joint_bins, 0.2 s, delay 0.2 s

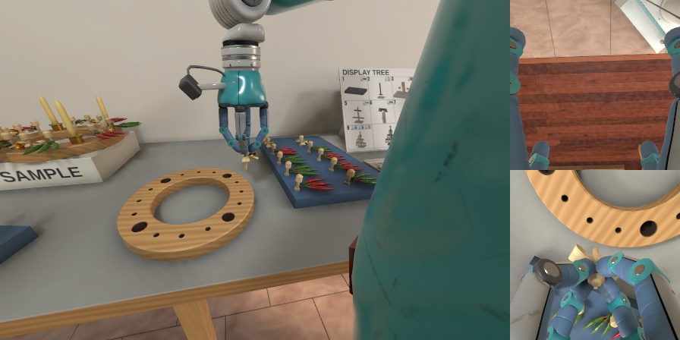R joints 85 85 -88 134 92 -74 124, 335 -307 119, -1 -1 -100, 53 -85 1, 8, tips 0 -9 123, 11 0 123, 0 12 123, -11 0 123. L joints 130 99 -98 125 -55 98 -39, 304 347 338, 0 0 -100, 0 -100 0, 126, tips 0 73 123, 73 0 123, 0 -73 123, -73 0 123. Torso joints 416. Base. Head -53 29. Camera 132 -72 235, 53 -70 -48, -80 -61 0

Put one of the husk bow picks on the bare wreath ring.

127 126 127 128 126 129 130 0 128 128 128 128 128 128 128 128 128 128 128 128 128 128 128 128 128 128 128 255 128 128 128 128 128 128 128 128 128 128 128 128 128 128 128 128 128 128
